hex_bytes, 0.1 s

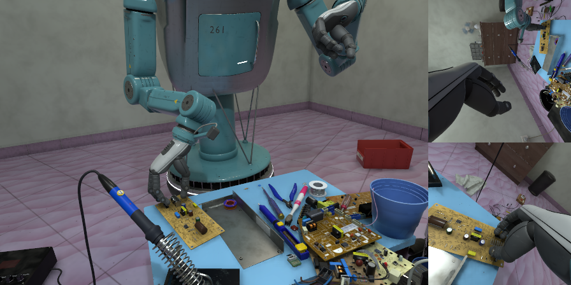R -121 325 545, 11 99 -10, -93 7 -35, 28, tips 12 25 123, 21 66 124, 2 69 125. L 266 23 571, 8 65 -75, 95 17 25, 22, tips 16 -28 124, 21 -65 126, 4 -66 125. Camera 359, -2 33 94, 100 7 0

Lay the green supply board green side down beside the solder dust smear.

7FF7FD7E4800800800B4B81180780380080080080E7FB7FE800800800800800800C44800800800800800800800800800
